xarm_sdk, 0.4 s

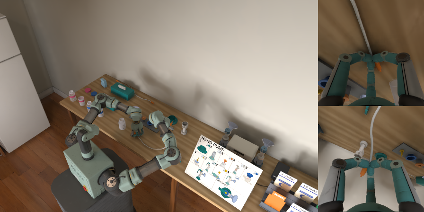R 613 -96 180, 57 4 -82, -7 100 0, 0, tips 0 -13 132, 6 2 135, -5 2 134. L 494 122 8, 0 0 -100, -100 -4 0, 0, tips 0 13 131, 6 -1 134, -4 -3 134. Base. Camera -306 -902 1468, 53 52 -67, 71 -70 1
right.set_servo_cartesian([613.4, -96.2, 180.0, 179.9, 35.0, -176.0])
right.set_gripper_position(0)
right.move_thumb(0.0, -13.1, 132.0)
right.move_index(5.7, 2.2, 134.6)
right.move_middle(-4.5, 1.6, 134.3)
left.set_servo_cartesian([494.3, 121.7, 8.3, 180.0, 0.2, -87.4])
left.set_gripper_position(0)
left.move_thumb(0.0, 12.8, 131.4)
left.move_index(6.0, -1.5, 133.7)
left.move_middle(-4.3, -2.6, 134.0)
base.move(0.0, 0.0, 0.0)

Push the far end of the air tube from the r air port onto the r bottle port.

right.set_servo_cartesian([612.7, -96.0, 187.8, 180.0, 35.0, -176.0])
right.set_gripper_position(34)
right.move_thumb(0.0, -0.6, 123.5)
right.move_index(-13.1, -7.7, 116.3)
right.move_middle(14.4, -8.7, 115.7)
left.set_servo_cartesian([506.6, 113.1, 77.4, 183.2, -5.5, -85.1])
left.set_gripper_position(37)
left.move_thumb(0.0, 1.7, 124.3)
left.move_index(-13.0, 7.5, 116.6)
left.move_middle(13.7, 8.4, 116.9)
base.move(0.0, -0.2, 0.0)
